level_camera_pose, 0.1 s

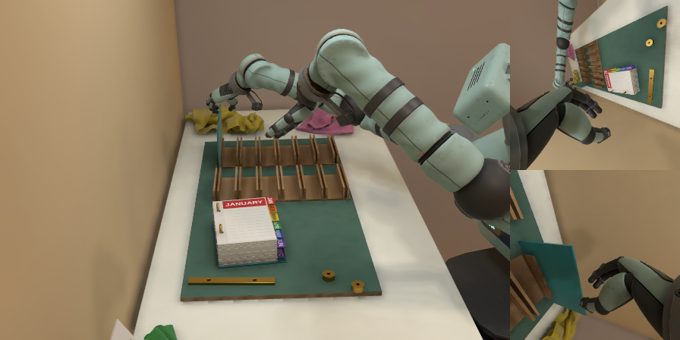R -109 616 1673, -1 75 67, -100 0 -1, 27, tips 12 19 104, 20 59 105, 5 59 106. L 22 415 1006, -76 65 0, -25 -30 -92, 28, tips 13 -19 105, 20 -58 105, 5 -59 105. Base. Camera 800, -1 44 90, 100 3 0
R473654668499575567400500499027t500500500i500500500m500500500 L506604501424565500475470408028t500500500i500500500m500500500 B500500500

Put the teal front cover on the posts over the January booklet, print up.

R470656671499574567400500499027m500499500 L504603500428570499483481403020t500498500i500501500m500501500
